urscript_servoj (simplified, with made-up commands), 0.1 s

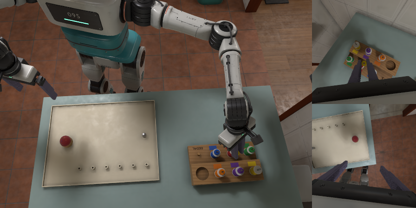R joints 109 22 -84 92 -72 102 -108, 435 -68 244, 0 0 -100, 0 -100 0, 128. L joints 102 84 -94 74 72 -81 -135, 451 705 149, 24 33 -91, 82 -58 0, 19. Torso joints 400. Base. Camera 691 455 1030, -37 -10 -92, -25 97 0
right: servoj([1.9060, 0.3888, -1.4726, 1.5987, -1.2491, 1.7793, -1.8815])
right: rq_move(0)
left: servoj([1.7786, 1.4699, -1.6395, 1.2964, 1.2605, -1.4069, -2.3576])
left: rq_move(216)
set_torso([0.400])
set_base([0.000, 0.000, 0.0000])

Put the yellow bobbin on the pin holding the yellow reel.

right: servoj([1.9046, 0.3882, -1.4727, 1.5971, -1.2493, 1.7797, -1.8824])
left: servoj([1.8063, 1.3538, -1.6697, 0.9849, 1.3097, -1.3413, -2.5664])
left: rq_move(224)
set_base([0.000, 0.000, 0.0001])
